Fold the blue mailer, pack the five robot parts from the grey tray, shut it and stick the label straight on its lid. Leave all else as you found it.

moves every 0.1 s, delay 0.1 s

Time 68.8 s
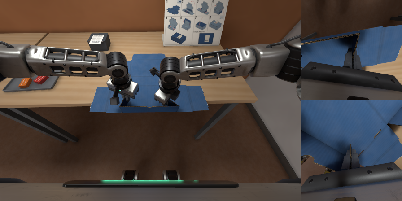C554 R520609325506599514568485572002e584536301 L475609326495599512414490549002e412534299 E500555

R518498512499541508500 L512504488500539509500e516489509
R520498510499544509500 L509504487500537508500e516488508
R521499507499544508500 L507504487500533508500
R518499504499537507500 L504504490500526506500
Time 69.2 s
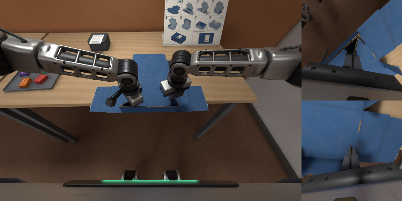C554 R527609329502599511598496519002e592538297 L480610321491598516453482586002e418531302 E500555

R514500501500527505500 L501503493500516504500
R509500500500518504500 L499502498501505502500
R506500500499512503500 L498501502500495500500
R503500500499507502500 L495500507500483497500
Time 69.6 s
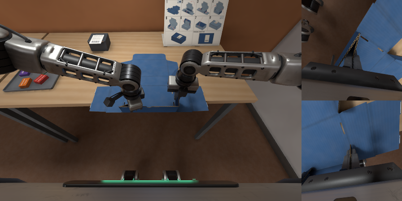C554 R532609329499599511599503489002e597540294 L481611319491598517464481591002e419530302 E500555

L491499512500470495500
L487498514501462493500
L485498514501458492500
L483499512501458492500
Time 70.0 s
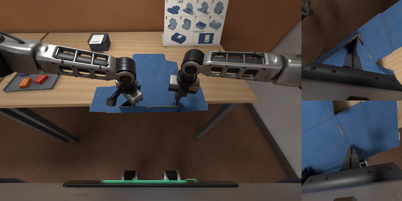C554 R532609329498599511599503486002e597540293 L476609325494599513422487562002e413532300 E500555

L482499510501460492500
L482500507501462492500
R500500500500500500534 L483500504501465493534
L488501502501475495500
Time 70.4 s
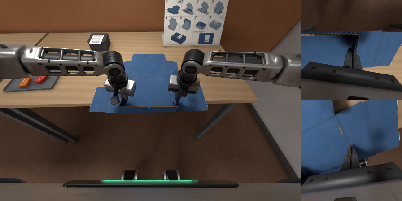C554 R532609329498599511599503486023e597540293 L469609328499599511401497511017e406535295 E500555

L494500501501488498500
hold
L500500501500500500500
R502498509 L496499509
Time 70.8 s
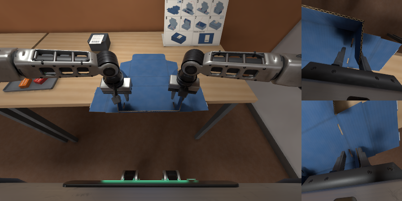C554 R532609329498599511599503486036e597540293 L467609328499599511400499500036e404535294 E500555

R504496522 L491496521
R510495527504504505500 L484494526505495495500
R518495524512511512500 L478495522512488487500
R525496514518516518500 L473496513518482480500
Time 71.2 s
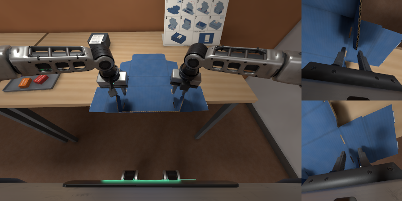C554 R537607339492598519597512479036e601540290 L461607337507598519401508492036e398535289 E500555

R528496505522519521500 L471496504522479477500
R527497497522519521500 L471497496522479476500
R524497492521518521500 L475498491521480477500
R521498489519517519500 L478499489519481479500
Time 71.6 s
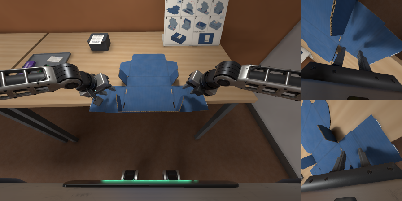C554 R548605339474581553579549464036e619543269 L449606337526580553416546472036e380539266 E500555

R517499488517514516500 L484499488516484482500
R513500487515512514500 L487499487514486485500
R511500487513512513500 L489499487514486486500
R510500487513512513500 L490499486514486485500
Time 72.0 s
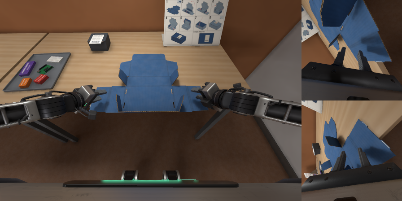C554 R554605333471560574559573464036e625546253 L443606331529559575437571468036e375542251 E500555

R508500486514512513500 L492500485514487485500
R508500485514512514500 L493500484514487485500
R508500483515513515500e499513483 L493500482515485484500
R508500479518515517500e495518486 L493500478518482481500
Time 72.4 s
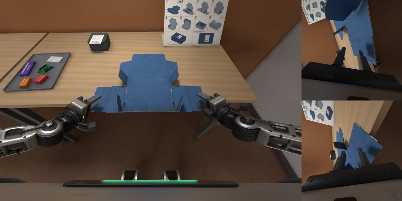C554 R558605326476538589536589472036e625550244 L439606324522536590461588474036e374547243 E500555

R507499475521517519500 L494500474520480478500
R506500471522519521500 L495500470522479476500
R505500472520518520500 L496501471520481479500
R503499482513510512500 L498501482512489488500
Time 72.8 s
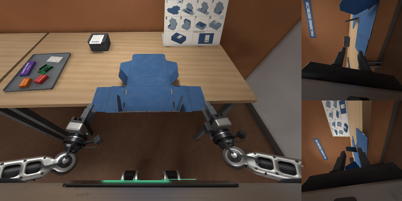C554 R561606315494505600504600495036e620563238 L437606311501504600497600496036e380562239 E500555

R501500494505503504500 L499500495505496496500
Le501502504
hold
L500500500
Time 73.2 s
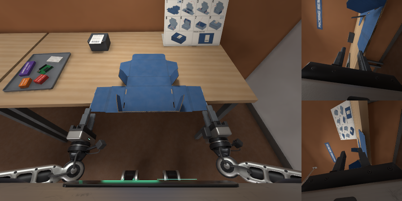C554 R561605313497500600500600500036e619565237 L437606310497499600500600501036e382564239 E500555

hold
R500504502500501500497 L500505502499500500497
R500517506 L500518508
R500527512500500500496 L500527515500500500496
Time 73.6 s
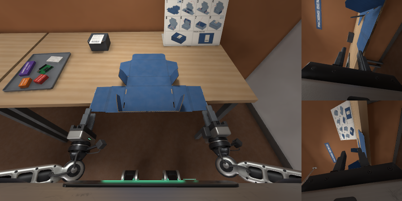C554 R561608314497500600500600500033e617567237 L437609311497500600500600500033e383566240 E500555

R500526522 L500525525
R499518528499501500500 L500517530500501500500
R499509527499501500500 L499509528
R499503520500500500470 L499503520499500500470
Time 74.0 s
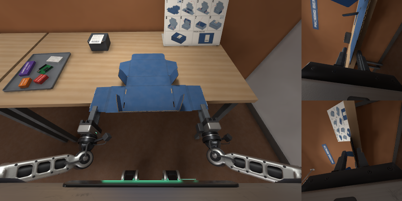C554 R561616325498500600500600500030e612573241 L437617323498499600500600501030e387571244 E500555

R500501510 L500500510
hold
hold
R500497500500500497500 L500497500500500503500
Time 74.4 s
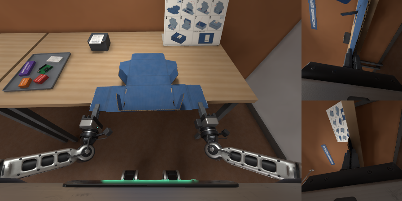C554 R561616327498500600500600500002e612574242 L436617325498500600500600500002e388571245 E500555

R499488500500500488500e505493503 L501488500500500512500
R497478500500500479500e508489504 L503478500500500521500
R492469500501500470500e508489504 L507470500500500529500
R487465499501500465500 L513465500500500535500
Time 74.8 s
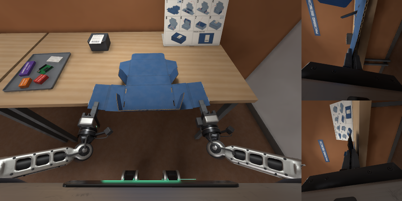C554 R560608327498501600529596500002e615570244 L437609325498501600472596499002e385568245 E500555

R480464499501500462500 L520463500500500538500e497493508
R475466500501500461500 L525465500500501539500e502498512
R470470500501500461500 L529470501500501540500
R467474500501500460500 L533474500500501540500
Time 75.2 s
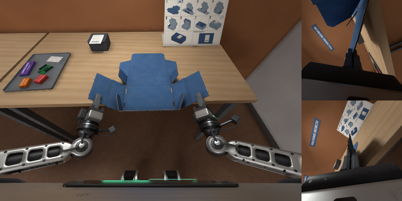C554 R550594327498500600577564501002e614570247 L447595325497501600424565498002e385566249 E500555

R463479499501500460500 L537479500500501540500
R461485499501500461500e477518521 L540485501500501539500
R460491500500500461500 L541491501500501540500
R460497500500500461500 L541497501500501539500e531519524
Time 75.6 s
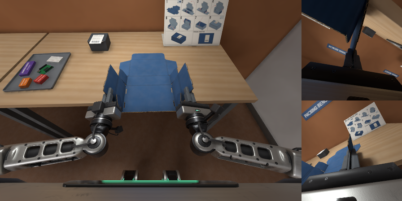C554 R534587327498500600599511502002e604578255 L463587326497500600401511497002e395575257 E500555

R462503500500500462500 L539503500500501538500
R467505500500500467500 L534507500500501533500
R477506500499500478500 L524507500500501522500
R491503501499500492500 L509504499500501508500
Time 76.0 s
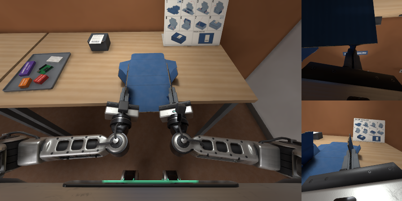C554 R520589326498500600593464502002e593584261 L477589326497500600406465497002e407581264 E500555

R512497501499500513500 L488498499501502488500
R526493503499501527500 L472494500501501473500
R522495508498501529500 L461495504501501471500
R508498513499501523500e504496501 L459499510501500477500e466475488
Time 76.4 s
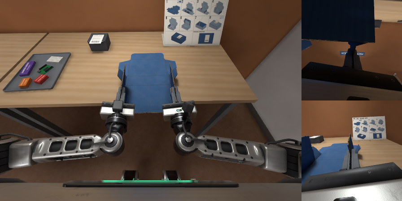C554 R526587328497500600600491503002e598581258 L467587327498500600400492498002e398576260 E500555

R490500517499501513500 L464500515501500487500
R481500519499500507500 L467501517501500493500
R486501520499500513500 L460502518501500488500
R495503518499500520500 L453504517501500480500
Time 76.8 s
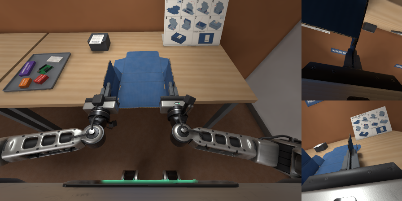C554 R521587335497500600599510503002e593583262 L451587334497500600401511497002e387566256 E500555

R501506516499501523500 L453506515501500477500
R504507512499501522500 L459507511501500478500
R509507507499500519500 L472507505501500482500
R512507502499500514534 L483506501500500486534
